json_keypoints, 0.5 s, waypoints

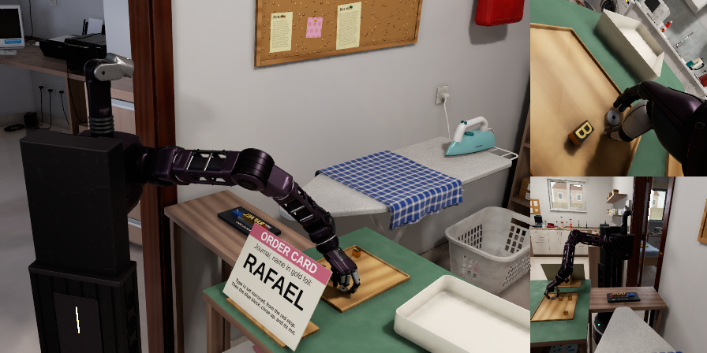R 59 -689 874, 0 0 -100, -40 -92 0, 36, tips 13 15 105, 19 64 105, 5 64 105, -8 34 56, -18 33 50. Base. Camera -1348 -766 1805, 89 20 -40, 23 -97 3
{"arm": {"points": [59.8, -689.3, 993.5, 70.5, -663.6, 873.5, 48.2, -714.8, 873.5], "thumb": [12.8, 15.4, 104.8], "index": [19.5, 63.6, 105.3], "middle": [5.2, 64.0, 104.9], "ring": [-8.3, 33.6, 55.7], "little": [-17.9, 32.9, 50.5]}, "base": [0.0, 0.0, 0.000]}

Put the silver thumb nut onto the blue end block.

{"arm": {"points": [59.6, -689.4, 989.5, 64.5, -677.0, 869.5, 53.8, -701.7, 869.5], "thumb": [12.8, 24.7, 104.8], "index": [19.5, 54.8, 105.3], "middle": [5.1, 53.8, 105.4], "little": [-17.9, 32.4, 50.3]}, "base": [0.1, -0.1, 0.000]}
